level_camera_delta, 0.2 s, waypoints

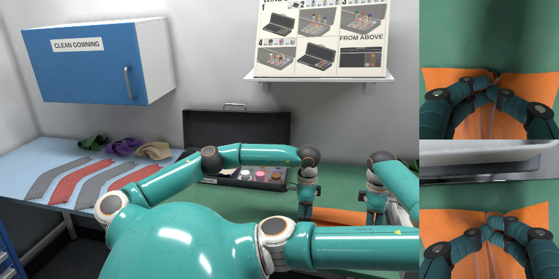R 444 682 740, 0 100 1, -34 1 -94, 0, tips 0 -4 142, 12 6 144, -12 6 144. L 262 681 802, 1 100 0, 33 -1 94, 0, tips 0 5 143, 12 -7 145, -12 -6 145. Base. Camera 698, -3 42 91, 100 8 0

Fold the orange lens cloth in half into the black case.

R499494501t500513493i500489495m500489495 L501495500t500486493i500512495m500513494 B500500500
